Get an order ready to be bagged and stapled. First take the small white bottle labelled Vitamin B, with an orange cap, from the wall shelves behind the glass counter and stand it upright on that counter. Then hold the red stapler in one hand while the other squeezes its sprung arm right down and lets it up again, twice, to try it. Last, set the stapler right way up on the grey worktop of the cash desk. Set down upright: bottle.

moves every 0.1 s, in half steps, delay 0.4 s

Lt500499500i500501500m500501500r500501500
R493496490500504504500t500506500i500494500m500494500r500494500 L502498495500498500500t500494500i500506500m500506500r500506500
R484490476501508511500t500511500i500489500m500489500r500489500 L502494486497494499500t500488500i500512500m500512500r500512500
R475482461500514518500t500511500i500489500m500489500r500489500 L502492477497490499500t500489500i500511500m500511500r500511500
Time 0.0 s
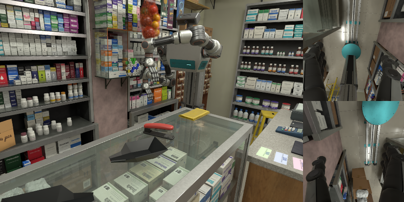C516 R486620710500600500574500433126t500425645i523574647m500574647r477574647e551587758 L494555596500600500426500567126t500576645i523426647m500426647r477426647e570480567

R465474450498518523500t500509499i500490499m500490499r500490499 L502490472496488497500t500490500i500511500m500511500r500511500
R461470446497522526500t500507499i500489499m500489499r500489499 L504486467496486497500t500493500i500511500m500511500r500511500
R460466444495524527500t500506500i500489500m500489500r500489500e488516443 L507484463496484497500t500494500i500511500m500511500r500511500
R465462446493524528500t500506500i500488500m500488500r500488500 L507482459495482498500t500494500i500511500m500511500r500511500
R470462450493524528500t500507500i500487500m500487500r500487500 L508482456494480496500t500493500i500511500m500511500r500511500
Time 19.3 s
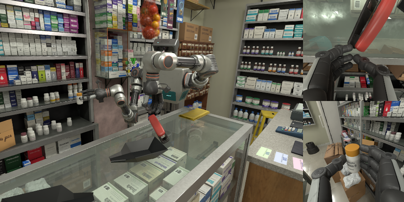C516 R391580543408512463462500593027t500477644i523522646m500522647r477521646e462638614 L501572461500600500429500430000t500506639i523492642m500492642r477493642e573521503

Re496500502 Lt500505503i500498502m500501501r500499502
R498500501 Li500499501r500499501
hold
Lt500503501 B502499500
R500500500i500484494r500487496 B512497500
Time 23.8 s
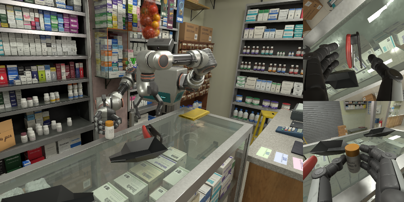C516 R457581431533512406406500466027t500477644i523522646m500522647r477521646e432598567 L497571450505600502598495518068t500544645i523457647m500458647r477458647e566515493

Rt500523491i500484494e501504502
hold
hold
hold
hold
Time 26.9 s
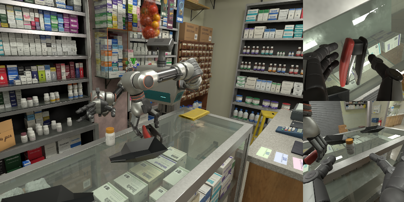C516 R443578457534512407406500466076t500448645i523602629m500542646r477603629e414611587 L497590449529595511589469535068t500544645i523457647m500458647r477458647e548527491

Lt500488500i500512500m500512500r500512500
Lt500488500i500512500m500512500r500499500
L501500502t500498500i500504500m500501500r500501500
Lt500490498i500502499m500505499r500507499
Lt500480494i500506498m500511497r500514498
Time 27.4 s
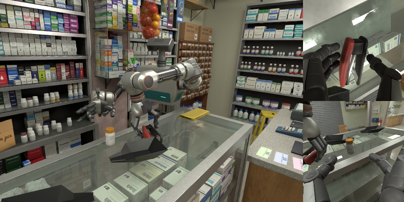C516 R443578457534512407406500466073t500453645i523602630m500544646r477603629e414611587 L497590449529595511588469535056t500538645i523464647m500464647r477462647e548528491

L500500500t500473491i500511497m500516496r500517497
L502500504500504500500
L506500513500512500500t500474491i500513497m500518496r500519496
L510498517498516505500
L516496519497518512500
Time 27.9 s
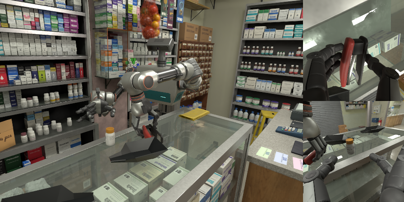C516 R443578457534512407406500466073t500453645i523602630m500544646r477603629e414611587 L497590449529595511588469535049t500533645i523471646m500466647r477463647e548527491

L518492518495516522500
L518490514493510532500
L518490509493504537500
R500500500 L516490506493502537500
L514490502493500537500
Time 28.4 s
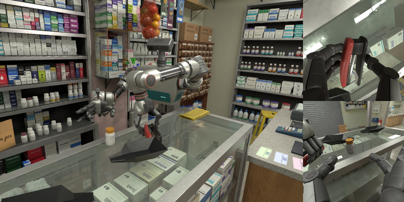C516 R443579457534512407406500466073t500453645i523602630m500544646r477603629e414611587 L500590453524597506594475523047t500532644i523471646m500466647r477463647e555524490

L514492502493500537500
L515494504493500537500
L517496503493500537500
L517498503493500537500
L517500503493500537500
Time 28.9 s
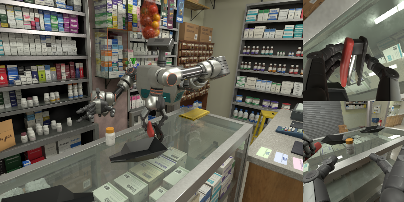C516 R443579457534512407406500466073t500453645i523602630m500544646r477603629e414611587 L503588454491600498597510521047t500532644i523471646m500466647r477463647e582523490

L515502504493500537500
L515502504493500537500
L515504504493500537500
L515506504494500534500
L514506502495500531500
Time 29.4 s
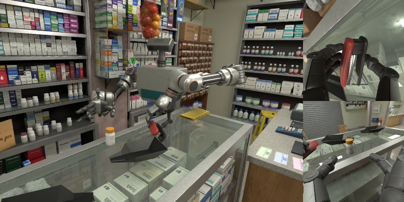C516 R443579457534512407406500466073t500453645i523602630m500544646r477603629e414611587 L507587455457590490588544519047t500532644i523471646m500467647r477463647e606531494

L512504501495500527500
L507502501497500517500
hold
L500500500498500501500
hold
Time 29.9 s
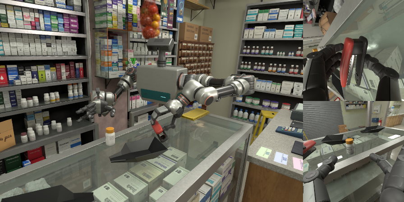C516 R443578457534512407406500466073t500453645i523602630m500544646r477603629e414611587 L510588456431571485569570515047t500532644i523471646m500467647r477463647e624544500

hold
L503498501501500497500t500487497i500506499m500509498r500510499
L504498503503500492500t500499500i500501500m500501500r500501500
L506496504504500489500t500501500i500499500m500499500r500499500
L510496502503500488500t500501500i500498500m500499500r500499500
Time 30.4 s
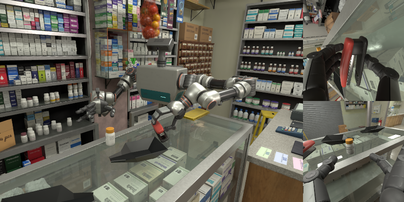C516 R443579457534512407406500466073t500453645i523602630m500544646r477603629e414611587 L510588456428567484566574514047t500532644i523471646m500467647r477463647e627547502

L512498503502500486500t500501500i500498500m500498500r500499500
L515498504502500486500i500498500m500499500
L514498502503500488500
L514500502504498489500t500499499
L514500502502498490500
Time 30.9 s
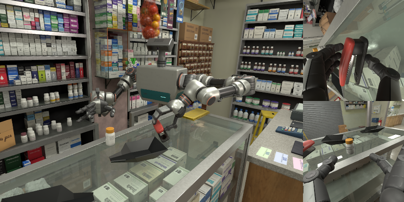C516 R443579457534512407406500466073t500453645i523602630m500544646r477603629e414611587 L512588456434573486572568515052t500535645i523470646m500464647r477460647e626545502

L514498502503500492500r500503499
L512500501503500492500t500498499r500505499
L509500500503498492500t500503500i500495500m500496500r500501500
L507496501504498489500t500506501i500492500m500494500r500499500
L504490500504500485500t500507501i500492500m500493500r500499500e481472493
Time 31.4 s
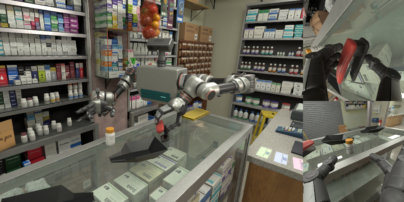C516 R443578457534512407406500466073t500453645i523602630m500544646r477603629e414611587 L516587457441580487578560516055t500536644i523468646m500463647r477457647e625543501

L502480499505500478500m500498500r500499500
L503470501506500471500m500501500
L501464502507500468500r500501500
L497458499507500468500r500502500
L495456498506500466500r500503500
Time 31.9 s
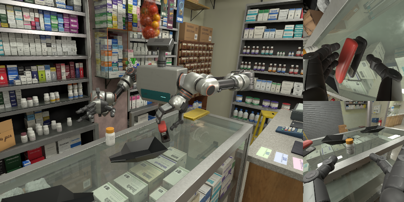C516 R443579457534512407406500466073t500453645i523602630m500544646r477603629e414611587 L519586458450586489584551518065t500540645i523461646m500458647r477456647e623540501

L493454499506500466500r500503500
L491454500507500468500
L490456498506500471500
L490464498504500476500
L493474499503500483500
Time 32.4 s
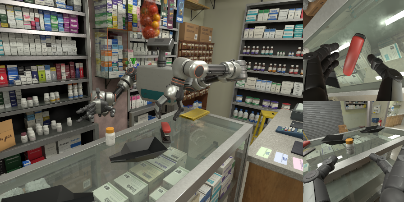C516 R443578457534512407406500466073t500453645i523602630m500544646r477603629e414611587 L519575458478597495595522520065t500542645i523460646m500459647r477458647e608526496

L496486500
L499496498501500497500
L502500499
hold
L499502503t500497500i500503500m500503500r500503500
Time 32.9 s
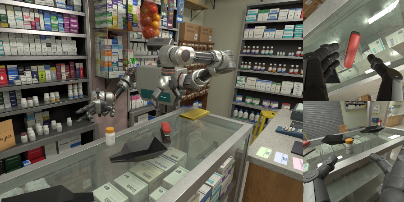C516 R443579457534512407406500466073t500453645i523602630m500544646r477603629e414611587 L517565458500600500598500521065t500542645i523460646m500459647r477459647e592516495

L499516516500510500500t500495500i500505500m500505500r500505500
L500532529500520500500i500505500r500505500
L500548529500524500500t500495500i500505500m500505500r500505500
L501560521500524500500t500495500i500505500m500505500r500505500
L501566511500516500500t500497500i500501500m500502500r500501500e510522493
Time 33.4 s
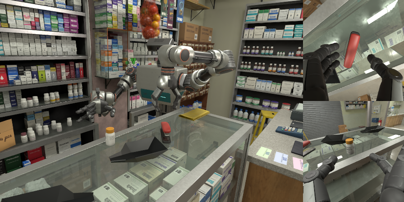C516 R443579457534512407406500466073t500453645i523602630m500544646r477603629e414611587 L517565458500600500598500520063t500541645i523461646m500460647r477461647e591516495

L500564504t500489498i500506499m500506499r500506499e504518494
L500554500t500497500i500501500m500502500r500502500
L500542500t500490498i500506499m500506499r500506499
L500532500t500503501i500500501m500499500r500500501
L500524500m500499500
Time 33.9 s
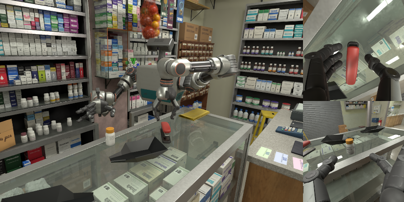C516 R443579457534512407406500466073t500453645i523602630m500544646r477603629e414611587 L517581464501600500600499501051t500535645i523467646m500466647r477466647e594521493

L500514500t500505501r500498500
Li500499500r500499500
hold
Lt500497500i500503500m500503500r500503500
Lt500491500i500509500m500508500r500509500
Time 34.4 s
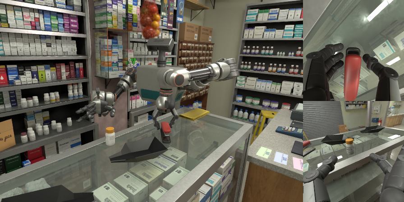C516 R443578457534512407406500466073t500453645i523602630m500544646r477603629e414611587 L517590464501600500600499502045t500532645i523469647m500469646r477469647e595525492

Lt500488500i500512500m500512500r500512500
Lt500488500i500513500m500512500r500512500
Lt500488500i500513500m500512500r500512500
Lt500498499i500500499m500500499r500501499
Lt500489495i500502497m500504497r500505497
Lt500480490i500505496m500509495r500510495
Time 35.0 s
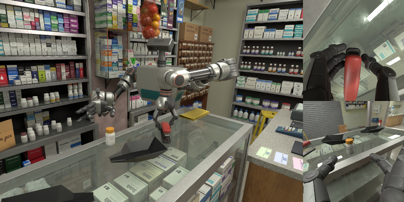C516 R443578457534512407406500466073t500453645i523602630m500544646r477603629e414611587 L517591464501600500600499502033t500526645i523476647m500475647r477476647e595525492

Lt500476488i500509496m500513495r500513495
L500492500t500479490i500507498m500514495
L500484500t500479491i500505499m500517495r500516495
L500476500m500518495
L501468502
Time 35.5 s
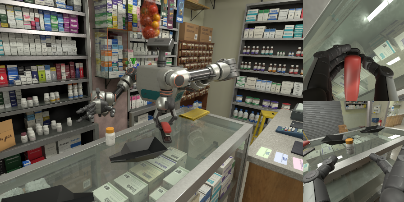C516 R443579457534512407406500466073t500453645i523602630m500544646r477603629e414611587 L517591464501600500600499502023t500519644i523487644m500478646r477480646e595525492

L499458503
L498450501t500481492m500519494r500518494
L500452500
L500462500
L500478500
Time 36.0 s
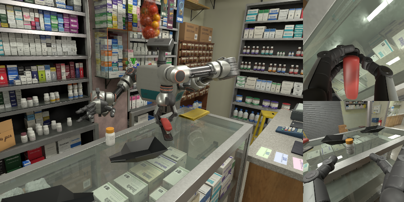C516 R443579457534512407406500466073t500453645i523602630m500544646r477603629e414611587 L517585464500600500600500502022t500517643i523493642m500477647r477479647e595523493

hold
hold
hold
R517494512494498510500 L503496505500506500500
R536488525487498519500 L505492511498512501500
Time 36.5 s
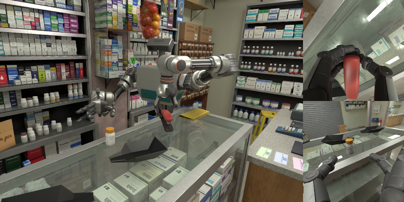C516 R443579457534512407406500466073t500453645i523602630m500544646r477603629e414611587 L517575464500600500600500502022t500517643i523493642m500478647r477479647e594520494

R549482532483496526500 L509488514498516501500
R556478533483496528500 L512486516500520500500
R557482535481496529500 L512484516500524500500e512492507
R557482535481494529500 L511482519500526500500
R557482535481494529500 L512482521499526498500
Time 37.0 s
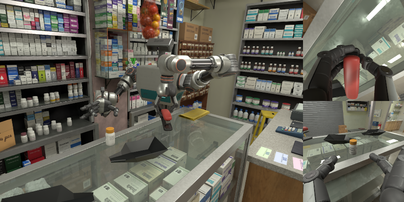C516 R448577461534510406407489465073t500453645i523602630m500544646r477603629e415613588 L518575465500600500600500496022t500517643i523493642m500478647r477479647e595520494

R555482536481496529500e502508508 L512482521499526498500
R555482536481496529500 L512482521500528500500
R554482534481494529500 L514482520500528500500
R552482530481494529500 L514484520500528500500
R551482529481494529500 L512482521500526500500
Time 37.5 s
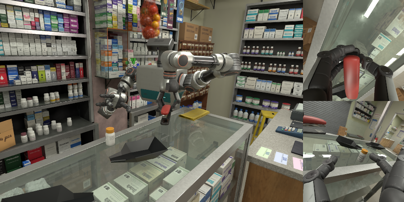C516 R464571471536503407416457466073t500453645i523602630m500544646r477603629e417617590 L521570470501600500596499472022t500517643i523493642m500478647r477479647e599519496

R549484528481494529500 L512482521500526500500
R546484527481496529500 L514482520500528500500
R544484523481496529500 L514484520500528500500
R543486520483494528500 L512482521500526500500
R539488517483494528500 L512482521500526500500t500481492r500518492
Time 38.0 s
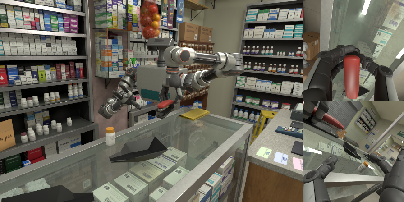C516 R479566480540496409434430474073t500453645i523602630m500544646r477603629e418618591 L525566476501600500586499448022t500517643i523493642m500478647r477479647e603519498

R534488515481496529500e484478490 L512482521500526500500
R529490510481496529500 L514482520500526500500
R527492505481494529500 L514484520500526500500
R524494500483494528500 L510486517500524500500e511494508
R519494498482494527500 L509486514500520500500
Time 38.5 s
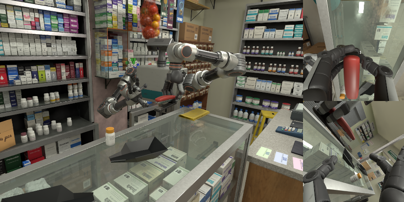C516 R490562485545492411457411486073t500453645i523602630m500544646r477603629e417616589 L528561482501600500569500428022t500518644i523493642m500478647r477480647e607519499

R513496496484496523500 L506488513500516500500
R508498494489498519500 L505492511500512500500
R503498496494498510500
L503498501501502502500
R500500500
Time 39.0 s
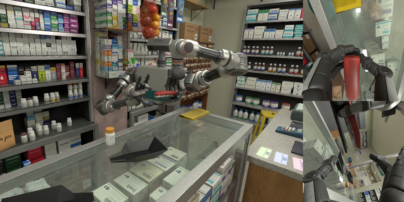C516 R497560486552489415483402502073t500453645i523602630m500544646r477603629e413609585 L531557486501600500551500414022t500518644i523493642m500478647r477480647e610519501

hold
R503498496
R514496478497500499500
R528496460495500498500
R532496456495498498500
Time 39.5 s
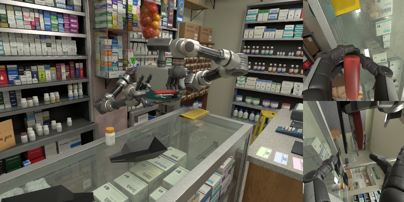C516 R498560485553489416489401506073t500453645i523602630m500544646r477603629e411606584 L532557487500600500548500412022t500518644i523493642m500478647r477480647e611519501

R528494460t500503500i500501499m500497500
R518494469497500499500t500505500m500495500
R512496479t500505500m500495500
R506498490t500505500m500495500
R503500496t500505500m500495500
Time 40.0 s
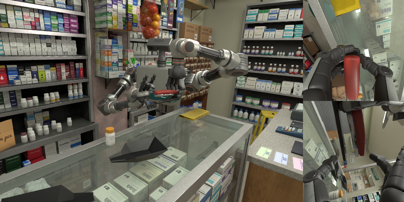C516 R503559477554486417488401509073t500453645i523602630m500544646r477603629e418607580 L532557487500600500548500412022t500518644i523493642m500478647r477480647e611519501

Rt500505500m500495500
Rt500505500m500495500
R501504502t500505500m500495500
R501506502t500500501m500499500 Lt500482493m500519493
R500506500t500509498i500500499m500485497r500497503
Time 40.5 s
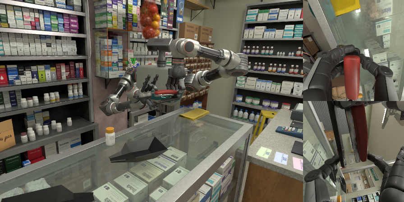C516 R506558473554485417488401510060t500460645i523601631m500537646r477603629e424606576 L532557487500600500548500412022t500518644i523493642m500478647r477480647e611519501

R500506500t500520495i500497502m500469491r500494505
Rt500527492i500494505m500459485r500494505
R501504502i500494504m500464486r500494505
Rt500527492i500496503m500465486r500494505 L498496501498500501500
R503502501t500526492i500497502r500494505
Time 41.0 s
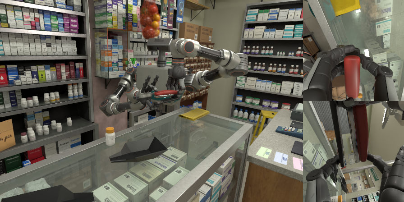C516 R506559473554485417488401510052t500464645i523600632m500534646r477602630e424607577 L532557487501600500548500412022t500518644i523493642m500478646r477480647e611519501

Rr500493505
R501500502498500501500m500465485r500496503 Lt500480491m500517494
Ri500501499
hold
Rt500518494i500502499m500472489
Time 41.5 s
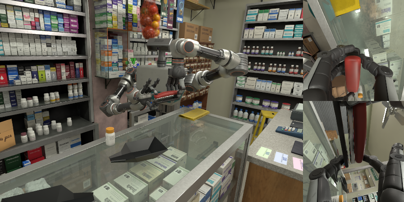C516 R506560473554485417487401510033t500473643i523589640m500524645r477594637e424608577 L532557487501600500547500412022t500519644i523493642m500479646r477480646e611519501

R503498501t500506499i500502499m500490498
Rt500499500m500500501
R501496502t500499500m500501500
R501494502t500501499
R500494500t500502499m500493498
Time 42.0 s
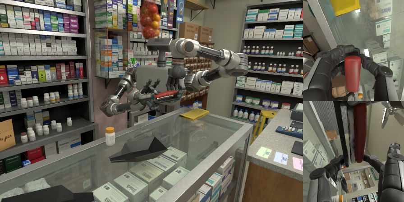C516 R506560473554484417487401510034t500473644i523586642m500525645r477590640e425608577 L532557487501600500547500412022t500519644i523493642m500479646r477481646e611519501

R500494500t500500499i500503498m500496498r500503498
R500494500t500493500i500507495m500502499r500506496
R501494502t500492500i500509493m500503499r500509493
Rt500492500i500506495m500504499r500508494
Rt500502500i500512490m500497500r500509492
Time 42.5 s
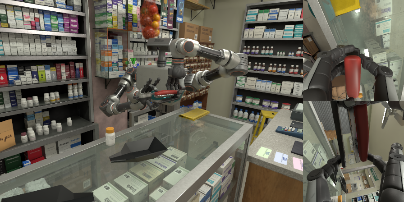C516 R506559473554484417488401511053t500465645i523587641m500536647r477590640e424607577 L532557487501600500548500412022t500519644i523493642m500479646r477481646e611519501

Ri500511491
R500502500
R500504500t500505500m500495500
Rt500505500m500500501
R500504500i500502498m500492499r500500501
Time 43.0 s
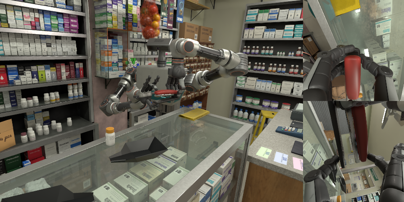C516 R506558473554484417488401511061t500459645i523595635m500538646r477600632e424607576 L532557487501600500548500412022t500519644i523493642m500479646r477481646e611519501

R500504500t500514497i500499501m500475494r500496503
R500504500t500523494i500496503m500461486r500494505
R500504500t500526493i500493505m500461485r500494505
R501504502t500528491i500493505m500464485r500494505
R501504502t500528491i500493505m500468487r500494505
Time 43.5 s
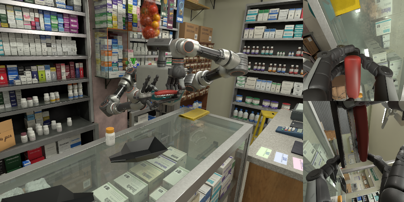C516 R506559473554484417487401511054t500463645i523600631m500536647r477602629e424607577 L532557487501600500548500412022t500519644i523493642m500479646r477481646e611519501

Ri500493504r500493505
Ri500493504r500493504
Rt500524491i500493504m500466485r500493504
Ri500493504r500493504
Ri500493504r500493504
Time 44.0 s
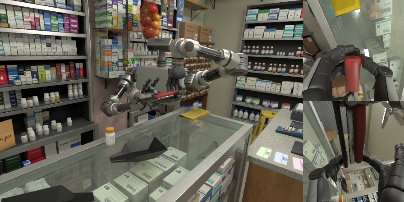C516 R506560473554484417487401510034t500472644i523591638m500523644r477593637e425608577 L532557487501600500547500412022t500519644i523493642m500479646r477480646e611519501

Rt500518494i500496502m500473490r500496502
Rt500506499i500501499m500490498r500501499
R501498502t500499500i500504498m500500501r500505497
R501496502t500499500m500500499
R500496500t500501499m500495498
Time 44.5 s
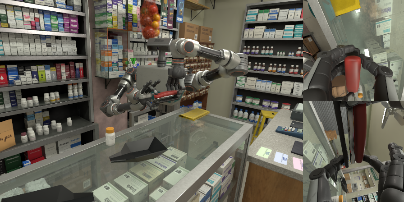C516 R506560473554484417487401510034t500473644i523581644m500524645r477583643e425608577 L532557487500600500547500412022t500519644i523493642m500479646r477480646e611519501

R500496500t500503499m500493498
R500494500t500500499i500504498m500496499r500503498
R500494500t500493500i500511493m500503500r500509494
R500494500t500487500i500512492m500510500r500510493
Rt500486500i500511492m500512500r500509494
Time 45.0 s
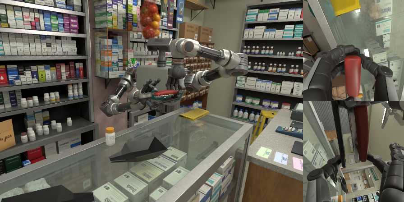C516 R506559473554484417487401511052t500465645i523584642m500535646r477586641e424608577 L532557487501600500548500412022t500519644i523493642m500479646r477481646e611519501

R497498504t500492500i500509493m500508500r500507495
R490502516t500498500i500506495m500503500r500506495
R482506531t500501500
R472508544i500502498e460510532
R467510551
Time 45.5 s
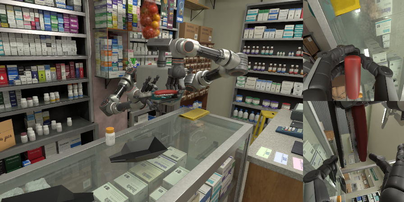C516 R506558473554484417488401511075t500452645i523597634m500545647r477597633e424607576 L532557487501600500548500412022t500519644i523493642m500479646r477481646e611519501

R468510549t500501500
R475508541r500501500
R486504522
hold
R500500500
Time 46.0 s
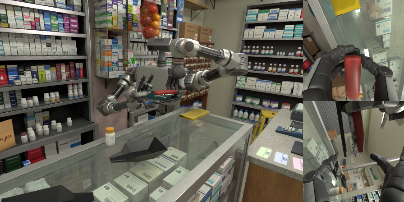C516 R499560484553484417488401511076t500452645i523602629m500546647r477602629e416609583 L532557487500600500548500412022t500519644i523493642m500479646r477481646e611519501

hold
hold
B495501503
B487502508
B477503514
B468506519
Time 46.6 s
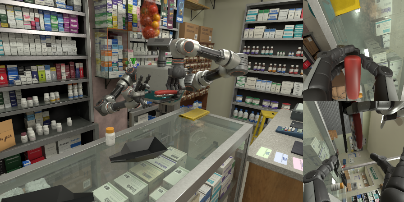C516 R496561488554484417487401511076t500452645i523603629m500546647r477603629e412611588 L532557487500600500548500412022t500519644i523493642m500479646r477481646e611519501

B460508524
B453509528
B448512532
L501498502 B443515535
B439517538
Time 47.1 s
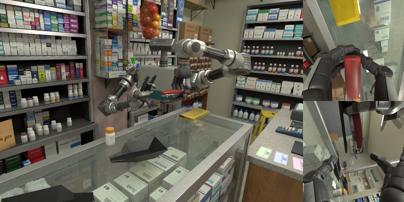C516 R507561493557484419487401510076t500452645i523603629m500546647r477603629e420611590 L543557494501600500551500414022t500519644i523493642m500479646r477481646e622519511

B436519539
B436521540
B438524540
B440525539
B443525537
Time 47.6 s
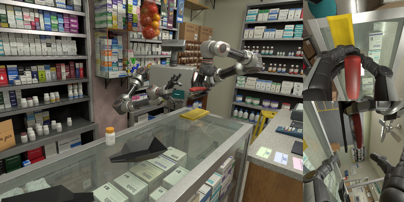C516 R546561514567484427486401508076t500452645i523603629m500546647r477603629e447611599 L581557519501600500561500421022t500519644i523493642m500479646r477481646e657519547

B448525534
B454524531
B460522527
B467519523
B475515518
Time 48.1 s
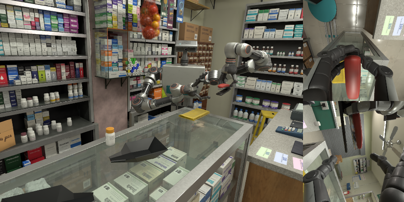C516 R592561542577484438485401506076t500452645i523603629m500546647r477603629e481611611 L626557553500600500573500431022t500519644i523493642m500479646r477481646e697519591

B483511512
B491506506
hold
hold
hold
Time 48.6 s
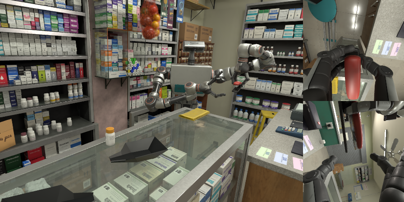C516 R622561563583484446484401505076t500452645i523603629m500546647r477603629e504611620 L655557577500600500579500439022t500519644i523493642m500479646r477481646e721519621

hold
hold
hold
hold
hold
